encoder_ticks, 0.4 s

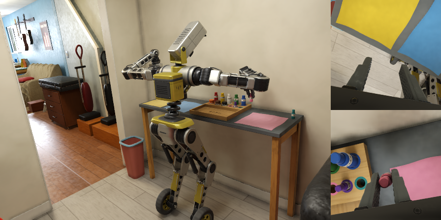R joints 65 70 -65 121 64 -79 50, 451 -295 128, 43 -1 -91, -1 -100 1, 21. L joints 99 102 -71 116 -79 115 -150, 259 466 252, 0 0 -100, 25 -97 0, 50. Torso joints 381. Base. Camera -1152 -1114 598, 65 70 -29, 71 -70 -9
2787,2849,1307,3430,2778,1148,2621,21,3175,3212,1236,3368,1146,3361,345,50,381,0,0,2048

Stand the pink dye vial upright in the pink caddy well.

2811,2656,1284,3457,2708,1016,2785,19,3175,3212,1235,3368,1146,3360,345,50,381,0,0,2048
